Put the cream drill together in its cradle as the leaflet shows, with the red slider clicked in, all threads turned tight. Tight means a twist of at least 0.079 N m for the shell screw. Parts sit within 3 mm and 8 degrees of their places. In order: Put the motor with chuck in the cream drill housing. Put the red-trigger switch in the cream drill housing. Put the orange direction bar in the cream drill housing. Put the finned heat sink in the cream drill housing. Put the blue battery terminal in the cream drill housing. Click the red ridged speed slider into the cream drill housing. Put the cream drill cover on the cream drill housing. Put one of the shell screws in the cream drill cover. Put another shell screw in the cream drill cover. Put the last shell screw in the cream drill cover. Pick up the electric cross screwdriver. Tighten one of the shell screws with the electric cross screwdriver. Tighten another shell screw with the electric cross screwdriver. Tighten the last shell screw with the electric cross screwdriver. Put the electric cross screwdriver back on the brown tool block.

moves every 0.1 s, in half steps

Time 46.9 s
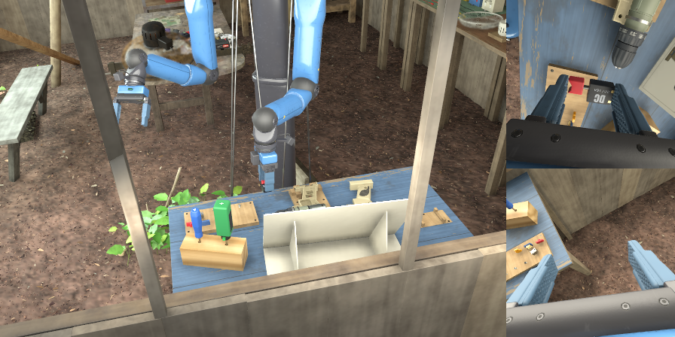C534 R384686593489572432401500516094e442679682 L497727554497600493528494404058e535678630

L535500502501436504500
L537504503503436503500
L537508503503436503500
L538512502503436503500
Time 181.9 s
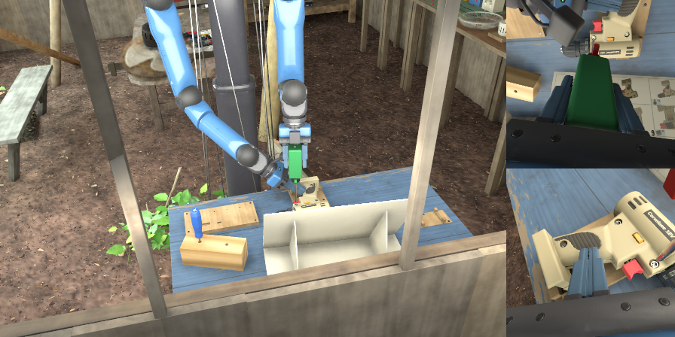C534 R529746569578561489485501401000e431680627 L521705549498598478600500494046e524681635

R503502500 L500460497500502500500
R497494500 L489458480494504500500
R487484501 L472456460490506501500
R476466501500502500500 L448476441487508501500
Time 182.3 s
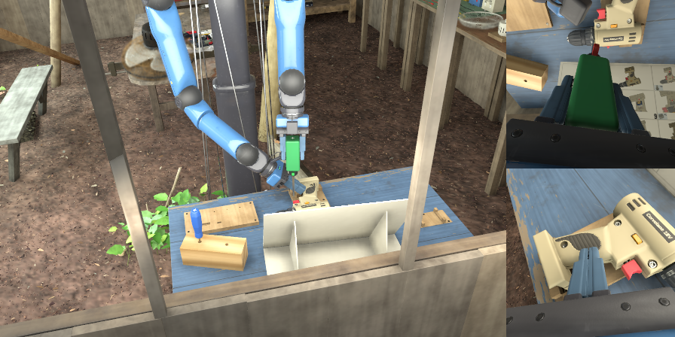C534 R529746569578561489485501401000e430680629 L519697546498597476600500491046e523680629

R462456498499506499500 L427500428484510501500
R436458489497514497500 L416512425489510503500
R413464482497522497500 L416514428496510501500
R401466479497528497500 L416514431506508500500
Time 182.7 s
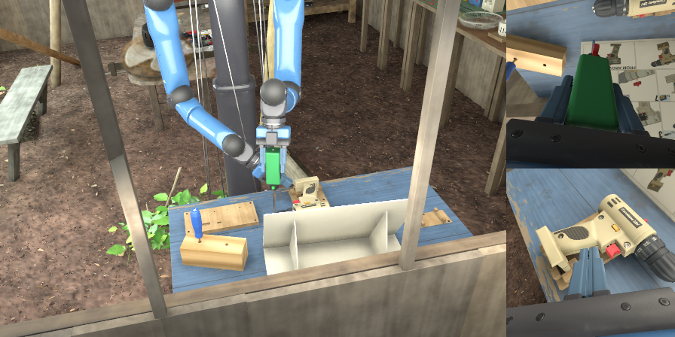C534 R515736566577560480475500403000e420682638 L501698529495595468599500483046e518677618

R398466476497530497500 L416510434513504499500
R397466477499528499500 L419496437517500497500
R397464480499528499500 L419486440518500496500
R397462480501530499500 L417486441
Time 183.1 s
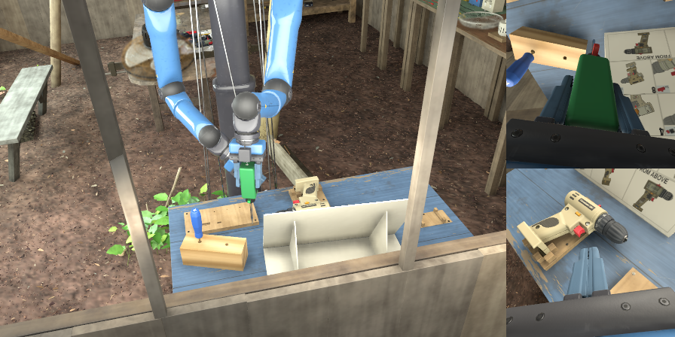C534 R492728562572559464455499411000e411682652 L483699515496598481598500482046e508666599

R397460480503530500500 L421496448499502501500
R397458480503530500500 L445508467494502503500
R400456480504530501500 L473518484494502503500
R401454479506528503500 L492514494496500501500
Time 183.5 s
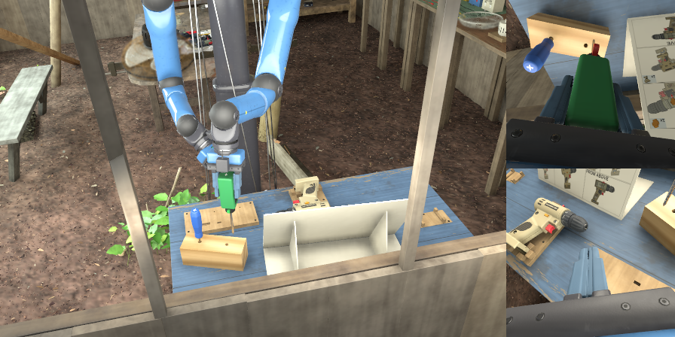C534 R470719557563560450437502423000e410680663 L471700506496598479598500481046e502659592

R403454475506528503500
R400456472508530503500
R400456469510528504500
R400454469508526506500
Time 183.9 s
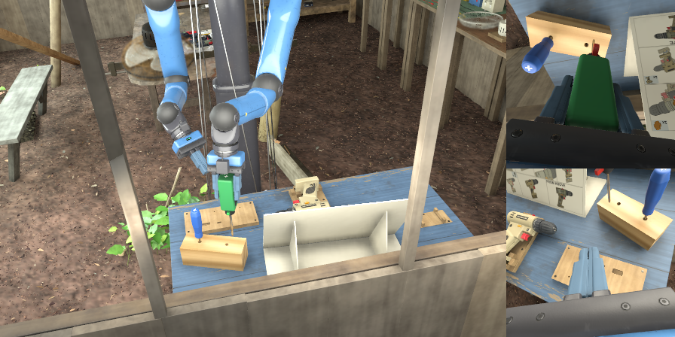C534 R451710552552564443424504436000e415679665 L471701506495597478598500481046e502659592

R401454470507526504500
R400454472507526504500
R400452472508526506500
R400452475507524507500
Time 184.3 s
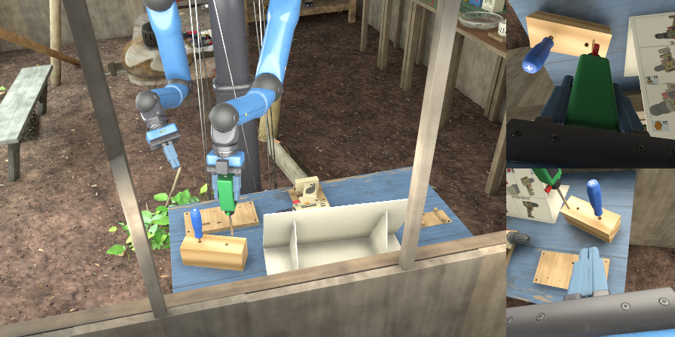C534 R426699545536569438411505454000e419681657 L471701506495597478598500481046e502659592

R401452476504524507500
R404452476503524506500
R413458479500520506500
R435478485500514506500
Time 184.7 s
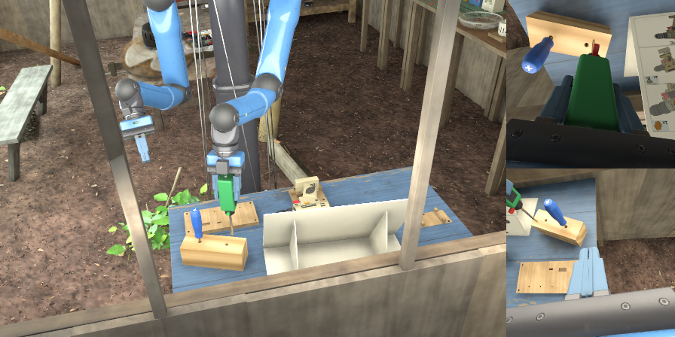C534 R406689540523572434405502469000e418682646 L471701506495597478598500481046e502659592

R461498491499510504500
R483502497
R496500501
hold
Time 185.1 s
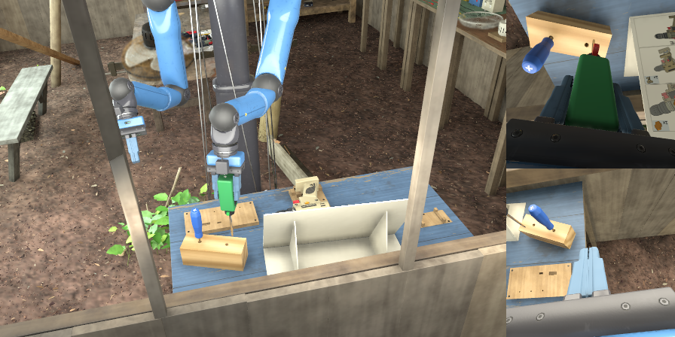C534 R401689539519572433404500473000e417682645 L471701506495597478598500481046e502659592

R500500500
hold
hold
L500496503
L499496504
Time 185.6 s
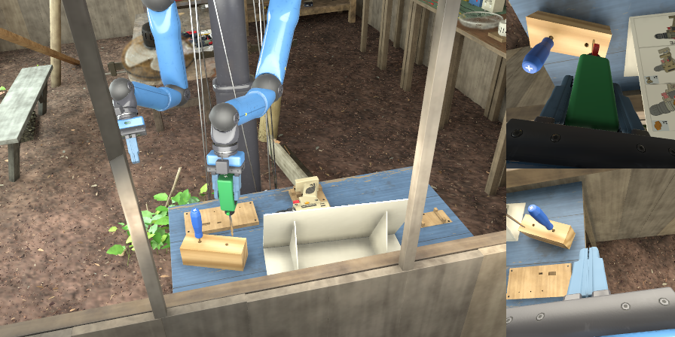C534 R401689539519572433404500473000e417682645 L471701506495597478598500481046e502659592

hold
hold
hold
L492498491
L483500483
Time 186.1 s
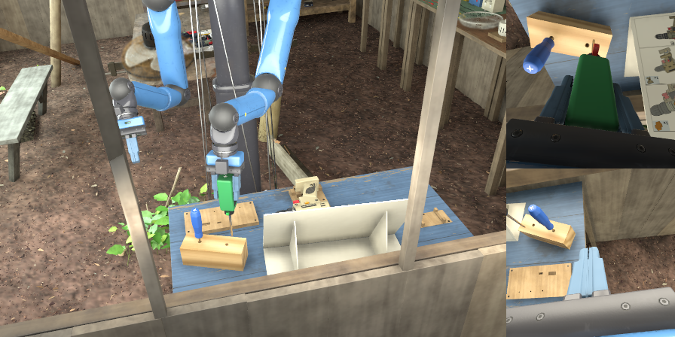C534 R401689539519572433404500473000e417682645 L470701506495597478598500481046e501658592

L480504480
L482510479
L489516489
L497516497
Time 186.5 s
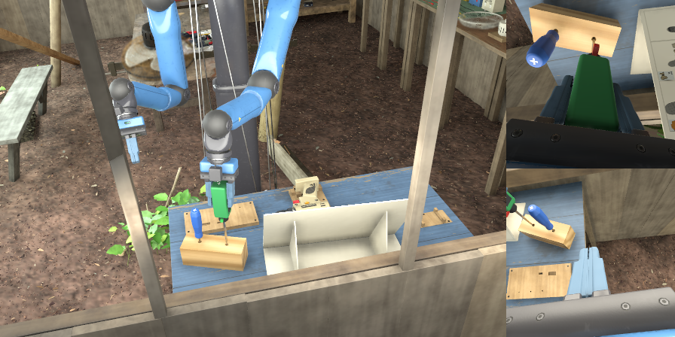C534 R401689539519572433404500473000e417682645 L466704501496598478598500481046e499654588

L501516501
L501512501
L501506501
hold
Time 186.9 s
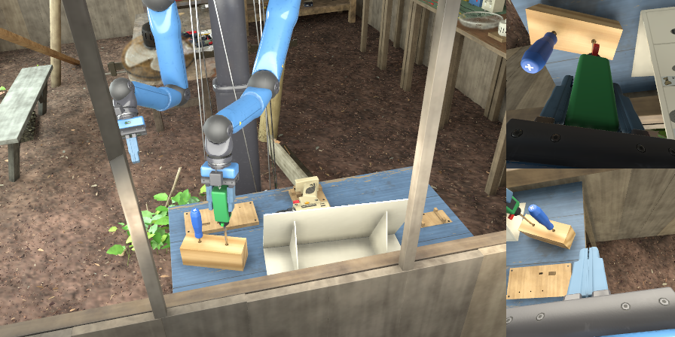C534 R401689539519572433404500473000e417682645 L466707501495597478598500481046e499655588

hold
L499510501
L499524501
L501536501
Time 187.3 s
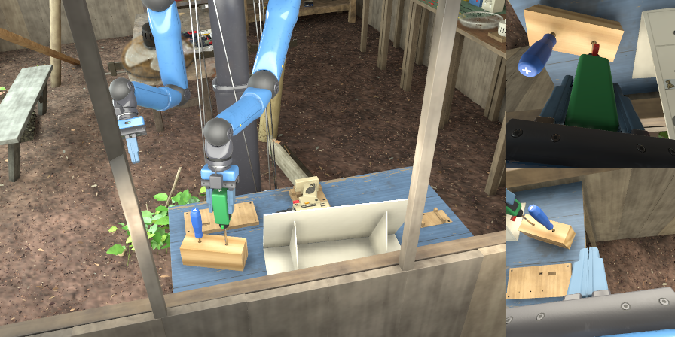C534 R401689539519572433404500473000e417682645 L466710501496598478598500481046e499655588

L501542501
L501540501
L499530501
L499518501
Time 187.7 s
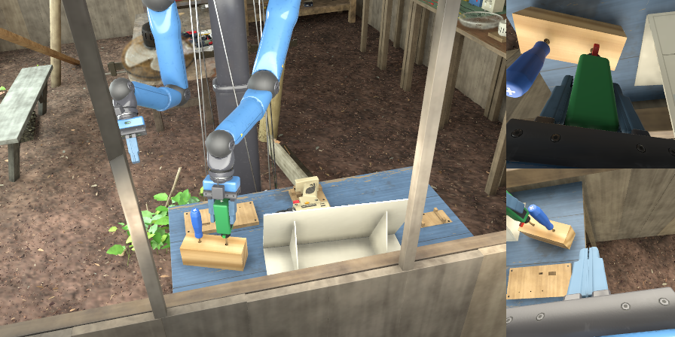C534 R401689539519572433404500473000e417682645 L466719501495597478598500481046e499654588

L500508503
hold
L501498501
hold
hold
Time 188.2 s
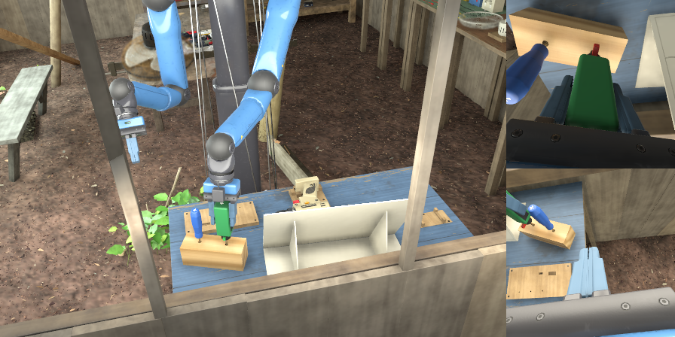C534 R401689539519572433404500473000e417682645 L466721501495597478598500481046e499654588

L500498500500500500525
hold
hold
hold
hold
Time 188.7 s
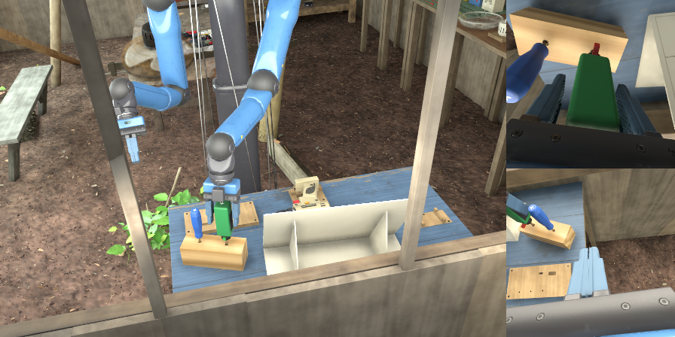C534 R401689539519572433404500473000e417682645 L466721501495597478598500481065e499654588

hold
L501498501
L501486501
L500472500
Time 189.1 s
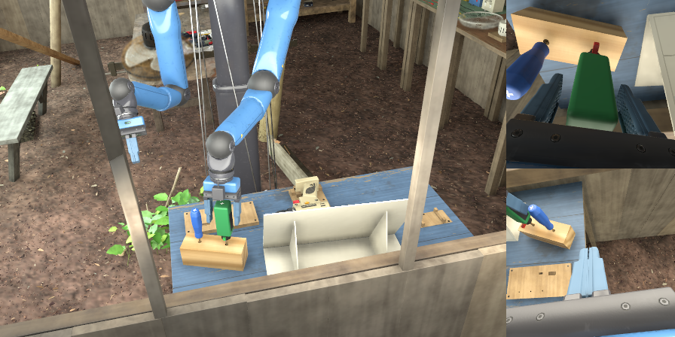C534 R401689539519572433404500473000e417682645 L466718501495597478598500481071e499655588

L499456501
L500446503
L501440504
L504438510
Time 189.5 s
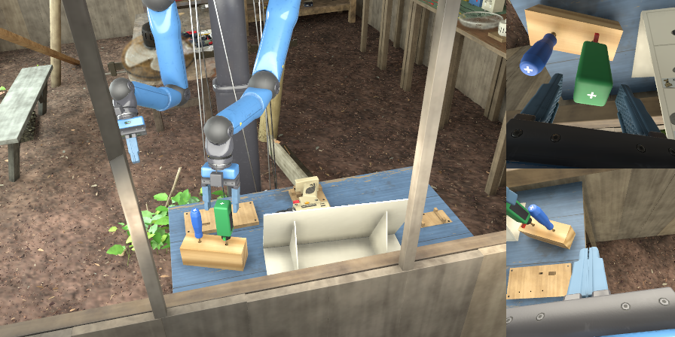C534 R401689539519572433404500473000e417682645 L466706502495597478598500481071e499655589

L510440524
L515444541
L522452554
L526460561
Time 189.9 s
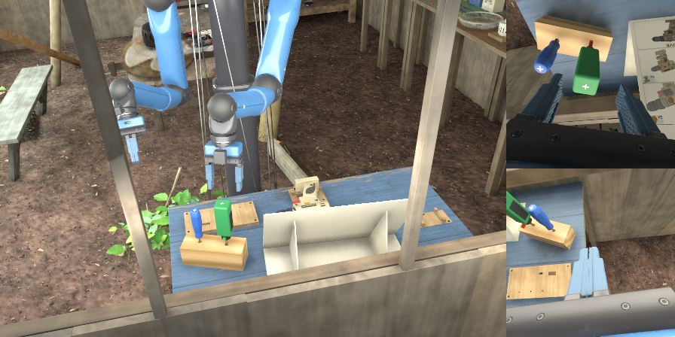C534 R401689539519572433404500473000e417682645 L470695512495597478598501481071e502661594

L521470550
L512480533
L504492516
L501500504
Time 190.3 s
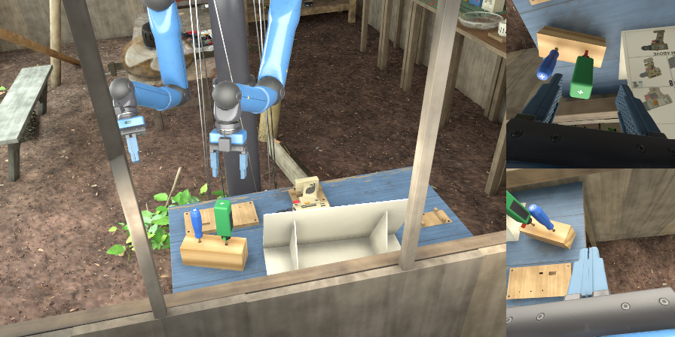C534 R401689539519572433404500473000e417682645 L472691518495597478598501481071e503665599

hold
hold
R501498501500500500540
R501498501500500500540
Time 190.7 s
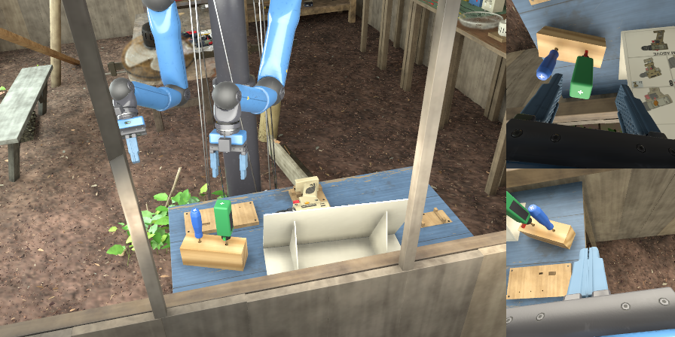C534 R401689539519572433404500473000e417682645 L472691518495597478598500481071e503665599

R500500500500500500540
R500500500500500500540
R500500500500500500540
R500500500500500500536
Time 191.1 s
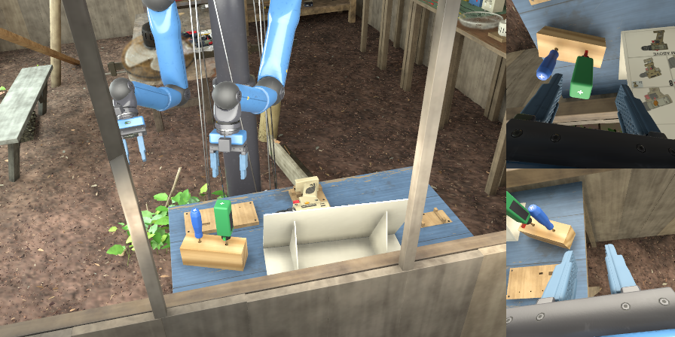C534 R401689539519572433404500473046e417682645 L472691518495597478598500481071e503665599

hold
hold
hold
hold
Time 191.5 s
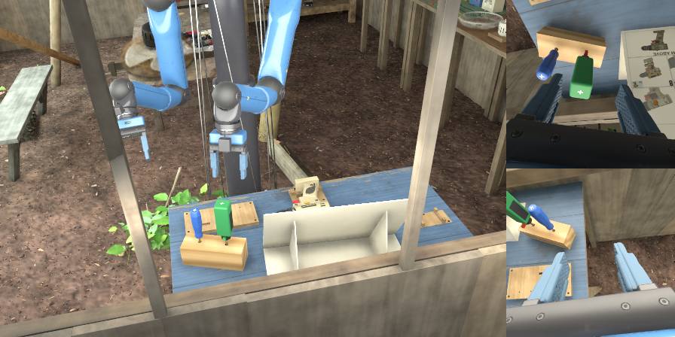C534 R401689539519572433404500473060e417682645 L473691518495597478598500481071e503665599

hold
hold
hold
hold
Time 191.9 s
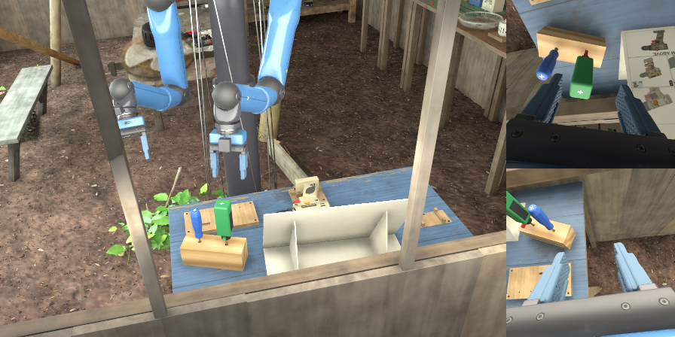C534 R401689539519572433404500473060e417682645 L472691518495597478598500481071e503665599

done
